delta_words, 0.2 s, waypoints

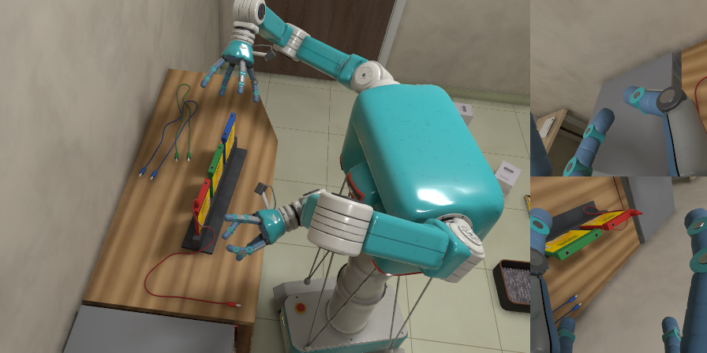R -38 844 960, -19 65 -74, -92 -39 -10, 126, tips 0 -73 123, 72 0 123, 0 72 123, -72 0 123. L -22 936 565, -92 17 -36, -36 0 93, 16, tips 0 14 123, 96 0 109, 0 -15 123, -93 0 111. Base. Camera 1196, 5 78 63, 100 -6 0

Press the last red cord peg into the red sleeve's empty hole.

R away 2 tipaway 0 L left 1 tipaway 0 open 1t500501501i499500501m500500500r498500498 B499497531
